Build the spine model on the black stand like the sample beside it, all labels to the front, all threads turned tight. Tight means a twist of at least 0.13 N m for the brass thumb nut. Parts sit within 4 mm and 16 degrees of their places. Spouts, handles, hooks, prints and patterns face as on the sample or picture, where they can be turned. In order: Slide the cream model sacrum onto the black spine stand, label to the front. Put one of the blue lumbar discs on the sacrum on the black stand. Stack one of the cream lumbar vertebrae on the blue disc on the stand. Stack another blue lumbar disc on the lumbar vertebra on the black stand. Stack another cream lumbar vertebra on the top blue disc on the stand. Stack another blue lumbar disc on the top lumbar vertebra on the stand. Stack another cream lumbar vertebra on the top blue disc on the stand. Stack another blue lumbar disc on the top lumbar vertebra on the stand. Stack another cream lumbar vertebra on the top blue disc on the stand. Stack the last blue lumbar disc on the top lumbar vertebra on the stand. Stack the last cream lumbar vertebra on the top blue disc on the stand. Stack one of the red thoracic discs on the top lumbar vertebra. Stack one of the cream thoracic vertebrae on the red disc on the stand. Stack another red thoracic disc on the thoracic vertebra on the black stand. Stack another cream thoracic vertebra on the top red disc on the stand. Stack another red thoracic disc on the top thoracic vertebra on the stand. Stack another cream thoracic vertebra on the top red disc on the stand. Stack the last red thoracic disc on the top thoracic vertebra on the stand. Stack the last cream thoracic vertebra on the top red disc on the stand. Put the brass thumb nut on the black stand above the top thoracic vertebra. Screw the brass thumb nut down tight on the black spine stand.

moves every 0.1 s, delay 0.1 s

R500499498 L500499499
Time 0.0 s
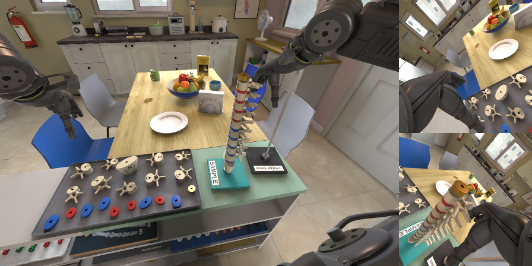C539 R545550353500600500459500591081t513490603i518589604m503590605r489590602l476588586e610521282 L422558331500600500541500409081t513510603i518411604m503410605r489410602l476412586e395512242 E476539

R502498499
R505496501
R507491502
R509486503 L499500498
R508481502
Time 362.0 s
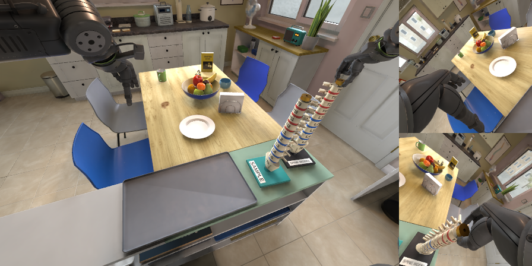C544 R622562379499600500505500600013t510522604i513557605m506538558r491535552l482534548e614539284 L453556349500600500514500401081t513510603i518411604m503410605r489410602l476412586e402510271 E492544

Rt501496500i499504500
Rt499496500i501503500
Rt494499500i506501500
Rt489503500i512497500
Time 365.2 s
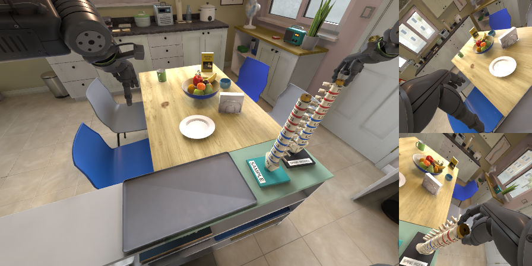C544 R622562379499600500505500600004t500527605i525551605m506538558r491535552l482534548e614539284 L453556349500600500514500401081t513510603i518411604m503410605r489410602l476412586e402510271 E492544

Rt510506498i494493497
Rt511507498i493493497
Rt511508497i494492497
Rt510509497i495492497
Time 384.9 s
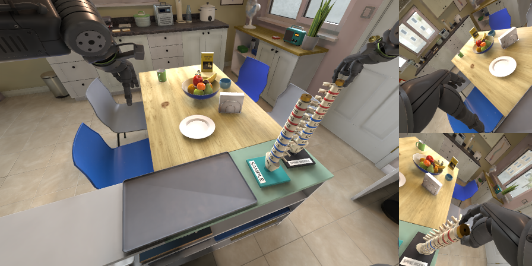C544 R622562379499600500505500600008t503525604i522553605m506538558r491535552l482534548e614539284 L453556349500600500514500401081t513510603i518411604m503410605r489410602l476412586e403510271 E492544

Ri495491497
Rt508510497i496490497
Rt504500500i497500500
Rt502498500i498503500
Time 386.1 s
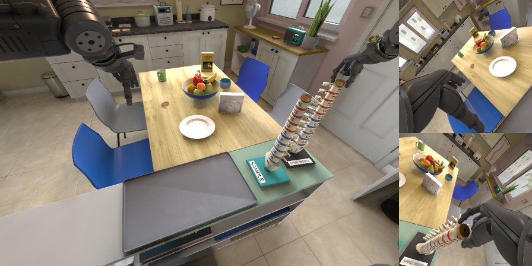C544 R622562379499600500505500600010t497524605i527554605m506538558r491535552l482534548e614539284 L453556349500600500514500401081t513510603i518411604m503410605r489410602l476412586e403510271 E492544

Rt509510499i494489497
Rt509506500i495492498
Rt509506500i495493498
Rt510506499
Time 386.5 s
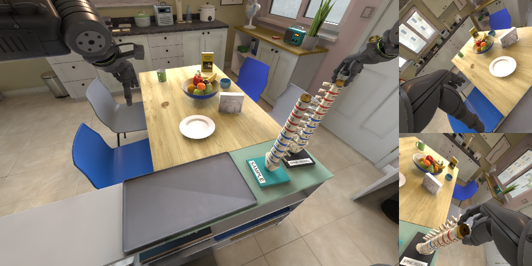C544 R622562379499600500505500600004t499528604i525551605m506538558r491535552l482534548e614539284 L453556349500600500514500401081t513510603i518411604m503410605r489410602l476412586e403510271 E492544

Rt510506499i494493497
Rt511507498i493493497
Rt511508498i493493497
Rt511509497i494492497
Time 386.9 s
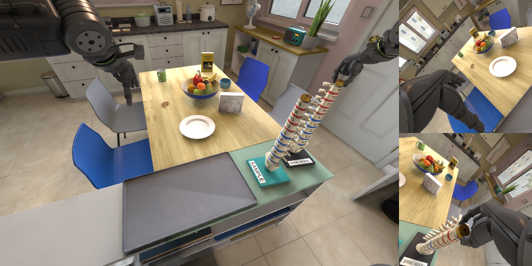C544 R622562379499600500505500600009t502524604i521554606m506538558r491535552l482534548e614539284 L453556349500600500514500401081t513510603i518411604m503410605r489410602l476412586e403510271 E492544

Rt510510497i496491497
Rt509511497
Rt504499500i498501500
Rt502497500i499504500
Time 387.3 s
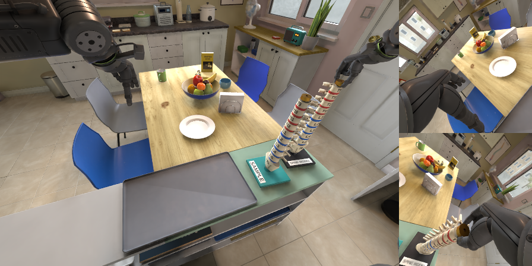C544 R622562379499600500505500600013t510522605i513557605m506538558r491535552l482534548e614539284 L453556349500600500514500401081t513510603i518411604m503410605r489410602l476412586e402510271 E492544

Rt500497499i501504499
Rt495499499i505502499
Rt489502500i510498500
Rt486506500i513494500
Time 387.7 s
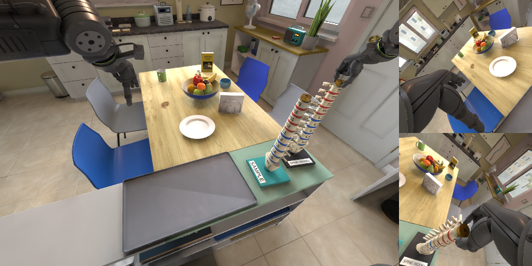C544 R622562379499600500505500600018t511519604i514561605m506538558r491535552l482534548e614539284 L453556349500600500514500401081t513510603i518411604m503410605r489410602l476412586e403510271 E492544

Rt489508500i510492500
Rt497508500i504492500
Rt504510500i497491499
Rt509511499i494489497
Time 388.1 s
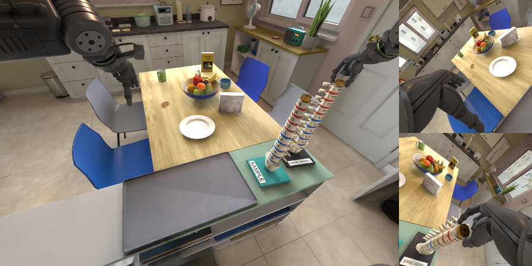C544 R622562379499600500505500600007t497526604i527553605m506538558r491535552l482534548e614539284 L453556349500600500514500401081t513510603i518411604m503410605r489410602l476412586e403510271 E492544

Rt510507500i495492498
Ri495493497
Rt510506499i495493497
Rt510507498i494493497
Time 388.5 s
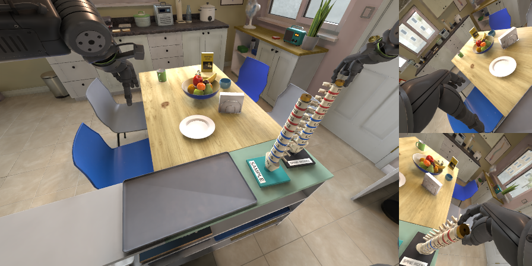C544 R622562379499600500505500600005t500527605i525552605m506538558r491535552l482534548e614539284 L453556349500600500514500401081t513510603i518411604m503410605r489410602l476412586e403510271 E492544

Rt511507498i494493497
Rt511508497i493492497
Rt511509497i494492497
Ri495491497
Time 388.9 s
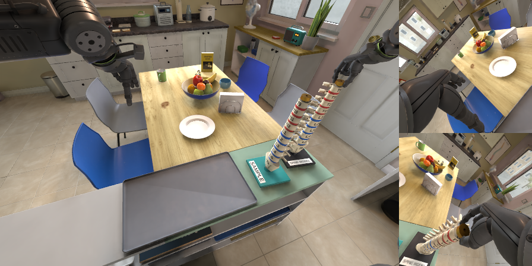C544 R622562379499600500505500600010t505523604i520555605m506538558r491535552l482534548e614539284 L453556349500600500514500401081t513510603i518411604m503410605r489410602l476412586e402510271 E492544

Rt508511497i497490497
Rt503500500i497500500
Rt501497500i498503500
Rt500496500i500504500
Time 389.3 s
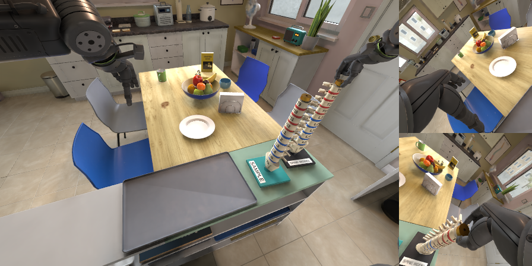C544 R622562379499600500505500600013t512522604i513557605m506538558r491535552l482534548e614539284 L453556349500600500514500401081t513510603i518411604m503410605r489410602l476412586e402510271 E492544

Rt497497500i503503500
Rt491500500i509500500
Rt487505500i513496500
Rt487508500i513493500
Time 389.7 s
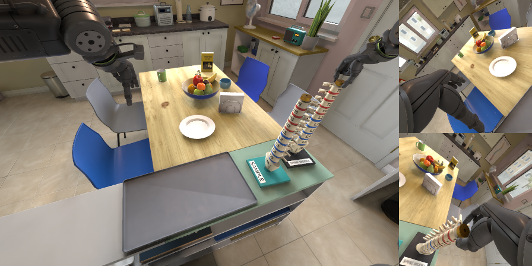C544 R622562379499600500505500600018t508518605i516560605m506538558r491535552l482534548e614539284 L453556349500600500514500401081t513510603i518411604m503410605r489410602l476412586e403510271 E492544

Rt493508499i506492499
Rt501510499i499491498
Rt508511499i494490498
Rt509510499i494490498
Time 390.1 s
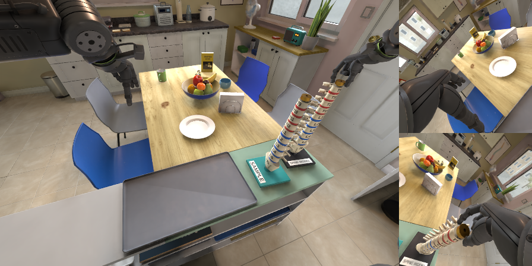C544 R622562379499600500505500600005t497527604i527551605m506538558r491535552l482534548e614539284 L453556349500600500514500401081t513510603i518411604m503410605r489410602l476412586e403510271 E492544

Rt509506500i495493498
Rt509505500
Rt510506499i495494497
Rt510506498i494494497
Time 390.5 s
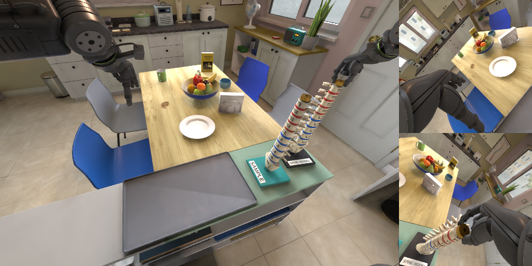C544 R622562379499600500505500600005t500527604i524551605m506538558r491535552l482534548e614539284 L453556349500600500514500401081t513510603i518411604m503410605r489410602l476412586e403510271 E492544

Rt511507498i494493497
Rt511508497i494493497
Rt510509497i494492497
Rt509510497
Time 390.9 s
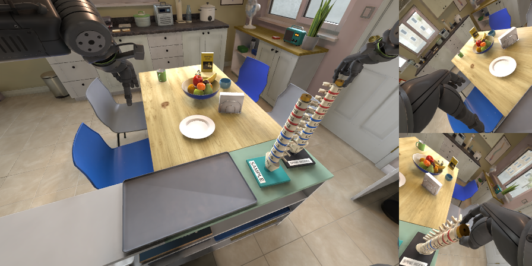C544 R622562379499600500505500600010t506524604i519555605m506538558r491535552l482534548e614539284 L453556349500600500514500401081t513510603i518411604m503410605r489410602l476412586e402510271 E492544

hold
Rt502498500i498502500
Rt501496499i499505500
Rt499496500i501505500
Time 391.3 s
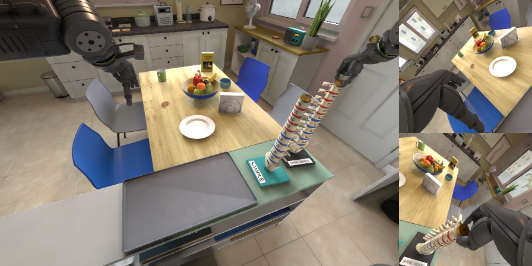C544 R622562379499600500505500600012t511522604i513556605m506538558r491535552l482534548e614539284 L453556349500600500514500401081t513510603i518411604m503410605r489410602l476412586e402510271 E492544

Rt494498500i506502500
Rt488502500i511497500
Rt486507500i513494500
Rt491508500i510493500
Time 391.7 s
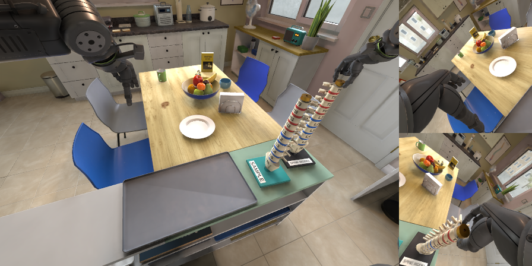C544 R622562379499600500505500600017t506519604i518560605m506538558r491535552l482534548e614539284 L453556349500600500514500401081t513510603i518411604m503410605r489410602l476412586e403510271 E492544

Rt499509500i503492500
Rt506510499i496490498
Rt508511499i493489497
Rt509507500i495493498
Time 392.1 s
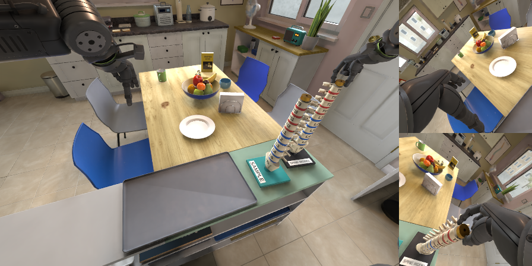C544 R622562379499600500505500600004t499528604i526551605m506538558r491535552l482534548e614539284 L453556349500600500514500401081t513510603i518411604m503410605r489410602l476412586e403510271 E492544

Rt509506500
Rt509506499i495494498
Rt510506498i494493497
Rt510506498i493493497
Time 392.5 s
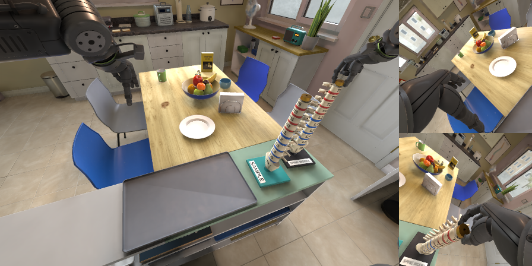C544 R622562379499600500505500600005t501527605i524552605m506538558r491535552l482534548e614539284 L453556349500600500514500401081t513510603i518411604m503410605r489410602l476412586e403510271 E492544

Rt511508498i494493497
R499499498t511509497i495492497
Ri496491497
Rt508511497
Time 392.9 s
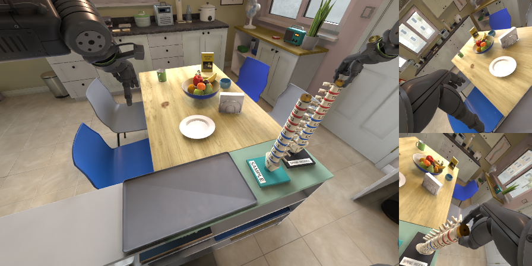C544 R622562379499600500505500600011t507523605i517555605m506538558r491535552l482534548e614539284 L453556349500600500514500401081t513510603i518411604m503410605r489410602l476412586e403510271 E492544

Rt503499500i497501500
Rt502497500i499504500
Rt500496500i500505500
Rt496498499i504503499
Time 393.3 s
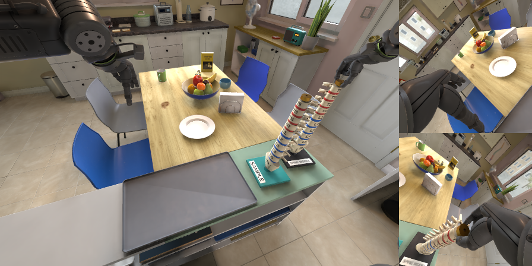C544 R622562379499600500505500600014t512521605i513558605m506538558r491535552l482534548e614539284 L453556349500600500514500401081t513510603i518411604m503410605r489410602l476412586e402510271 E492544

Rt490501500i510499500
Rt486505500i513495500
Rt488507500i512493500
Rt495508499i505492499
